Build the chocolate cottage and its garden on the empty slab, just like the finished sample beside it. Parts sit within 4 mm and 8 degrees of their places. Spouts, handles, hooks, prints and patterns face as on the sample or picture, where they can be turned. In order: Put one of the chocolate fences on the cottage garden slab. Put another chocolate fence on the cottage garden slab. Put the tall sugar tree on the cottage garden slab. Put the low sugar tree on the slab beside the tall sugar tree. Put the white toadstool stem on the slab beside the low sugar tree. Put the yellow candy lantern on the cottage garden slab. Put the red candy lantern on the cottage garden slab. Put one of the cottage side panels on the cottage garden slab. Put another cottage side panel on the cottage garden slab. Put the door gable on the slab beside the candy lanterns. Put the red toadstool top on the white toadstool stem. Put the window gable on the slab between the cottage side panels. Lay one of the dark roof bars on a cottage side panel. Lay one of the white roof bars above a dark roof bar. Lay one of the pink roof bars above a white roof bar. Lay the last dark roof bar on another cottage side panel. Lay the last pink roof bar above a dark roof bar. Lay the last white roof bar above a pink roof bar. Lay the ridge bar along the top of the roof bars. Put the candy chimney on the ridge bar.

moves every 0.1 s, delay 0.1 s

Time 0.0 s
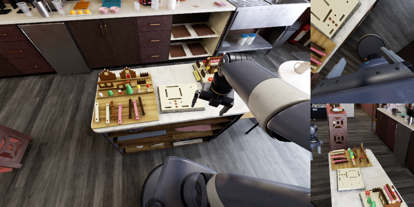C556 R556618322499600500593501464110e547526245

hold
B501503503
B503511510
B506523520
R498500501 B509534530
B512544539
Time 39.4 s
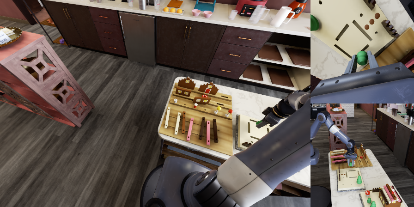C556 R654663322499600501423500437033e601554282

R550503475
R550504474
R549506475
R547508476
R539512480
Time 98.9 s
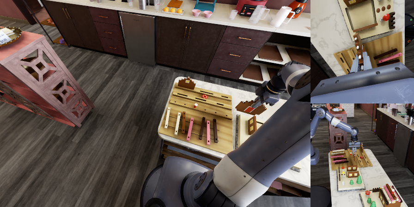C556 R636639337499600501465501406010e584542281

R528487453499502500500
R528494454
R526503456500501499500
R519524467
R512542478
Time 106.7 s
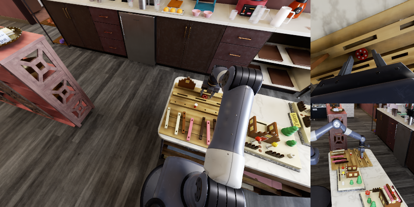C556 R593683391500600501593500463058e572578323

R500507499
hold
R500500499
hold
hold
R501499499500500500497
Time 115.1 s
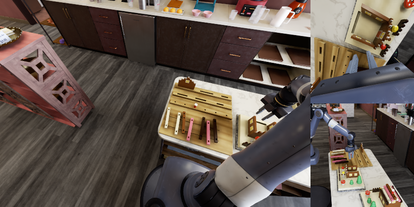C556 R636647334500600501528501404028e584544284

R460498540501509500500
R461498539501510500500
R461498539501510501500
R461499540501510501500
R461499540501509500500
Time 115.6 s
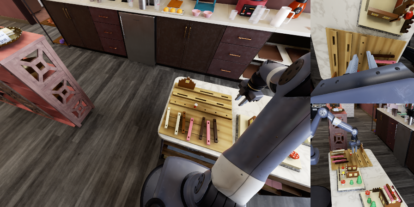C556 R615646356499600502510502401028e576546294

R461498539501509500500
R461498539501510500500
R462498539500510501500
R461499540500510501500
R461499539501509500500
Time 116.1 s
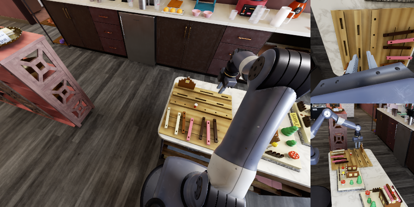C556 R593645378499600502491501400028e567552306

R461498539501509500500
R461498539501510500500
R461500540501510500500
R462501539501508501500
R464503536501507501500
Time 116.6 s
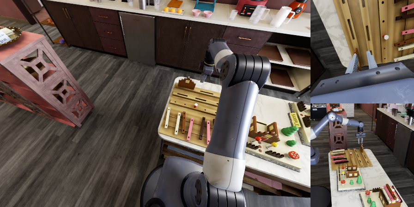C556 R572645400500600502474502404028e558566319

R470506530
R478508522501502500500
R489507512
R496505504
R500502500
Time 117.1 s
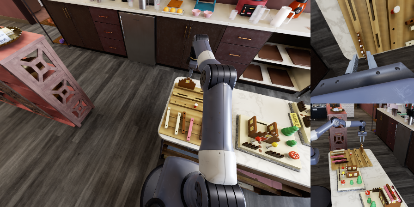C556 R559649412500600503468502405028e553579327

hold
hold
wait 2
R502499498
R502499497
hold
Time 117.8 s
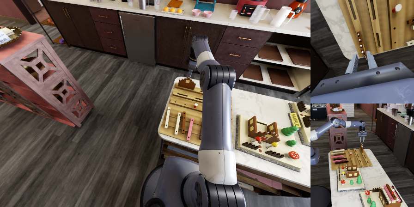C556 R560649412499600503468503405028e553578327

hold
R501499499
hold
R501503499
R501511499498500500500
R500522499
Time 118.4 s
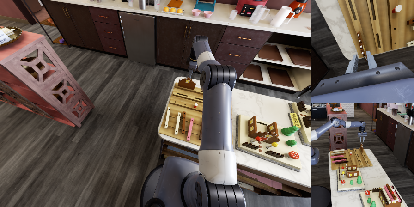C556 R560651412499600502468502405028e554580328

R500533499499500500500
R500535498
R501529498
R501517499500500500480
R501508499
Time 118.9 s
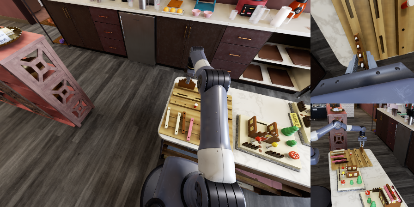C556 R560667412500600500468500405022e554587330

R500502499
hold
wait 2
R501498499500499500497
R501498499500499500505
hold
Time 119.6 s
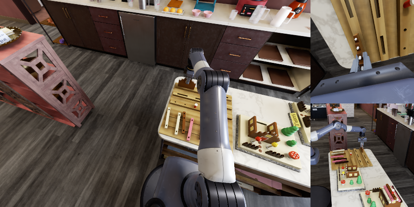C556 R560668412500600500469500405010e554587330

hold
R500489499
R502479497
R512472491
R524473482500501500500
R535476474
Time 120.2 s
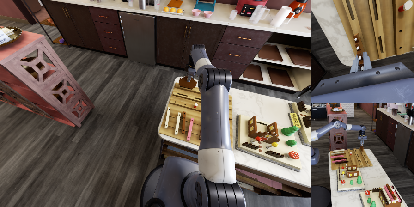C556 R563659410500600500469500405010e556578326

R541483469
R545487467
R547489466500501500500
R546491466
R545491467500501500500
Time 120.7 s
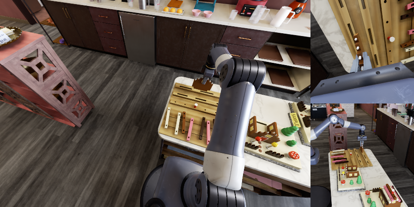C556 R586652394499600501467501405010e567563315

R546491467
R546491467499501500500
R546491466
R546491466500501500500
R546491467
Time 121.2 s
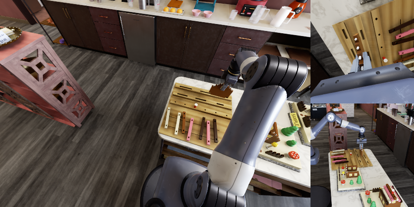C556 R611648376499600500466500406010e578556305

R545492467500501499500
R545492467
R546491467
R546491467500501500500
R545491467
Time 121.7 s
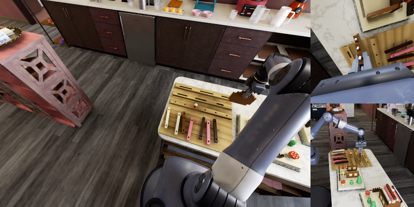C556 R636644359500600501465501406010e589554295

R545492467500501500500
R544494468
R542505469499501499500
R537518473
R525532481
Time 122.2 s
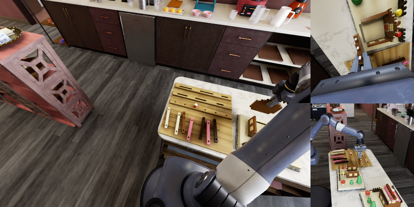C556 R660644342500600500463500407010e600559290

R513539489
R504533496
R500522498
R499510499
R499503499
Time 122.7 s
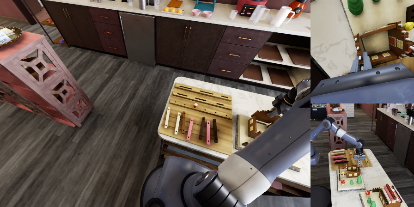C556 R665660338500600500463500407010e605565291

hold
hold
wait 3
R498498500
hold
hold
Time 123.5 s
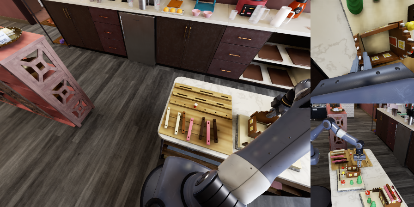C556 R665660338500600500463500407010e605565291

hold
R499502498
R499504496
R499506497501501500500
R499506498
R499508499500500500500
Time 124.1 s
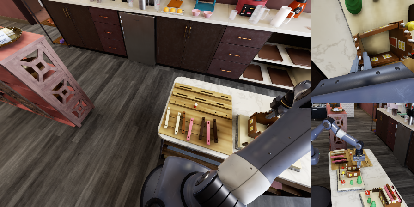C556 R665663337500600501462501407010e606565291

R499508500
R499508500
R499505499
R499502499
hold
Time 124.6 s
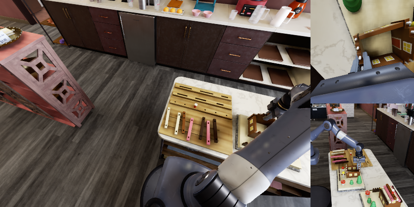C556 R665667337500600501463501407010e607567292

hold
R500500499500500500512
hold
hold
hold
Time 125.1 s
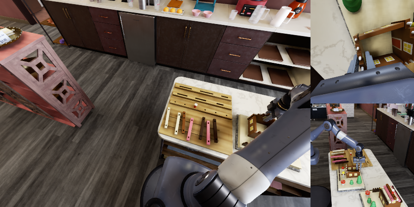C556 R665667337500600500463500407022e607567292

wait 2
R499491500
R499481500
R500467499
R498458498500499500510
R487462497500496500500
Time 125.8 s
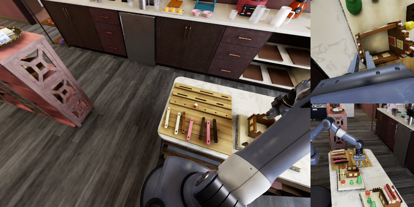C556 R665655337500600501463501407022e604562289

R477474496500492500500
R477489496500490500500
R483498496500490500500
R486502496500490500500
R485503497500489500500
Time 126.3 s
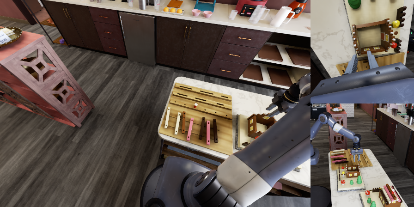C556 R655649336501600501479501402032e596553286

R480505496500486500500
R476507495500483500500
R474508495500481500500
R474508495500480501500
R475509495500481501500
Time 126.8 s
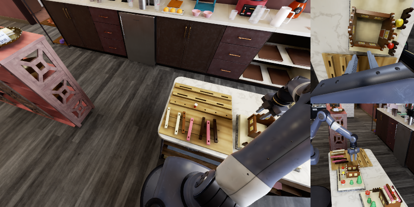C556 R643653334500600501512501401032e590548285

R474510495500481500500
R474509495500481500500
R475509495500480500500
R476509495500481500500
R475510495500481500500
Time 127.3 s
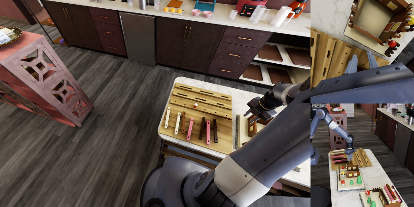C556 R629658331500600501546501411032e585544285

R474510495500481500500
R474510495500480500500
R475510495500480500500
R475510495500481501500
R475510495500481501500
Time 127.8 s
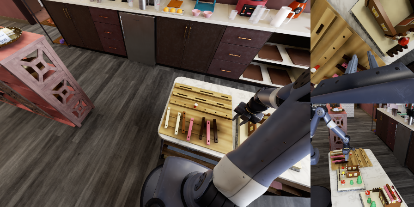C556 R615664329500600501575501434032e580542285

R475510495500481500500
R476511495500481500500
R477511495500481500500
R481510496500485500500
R485507497500488500500
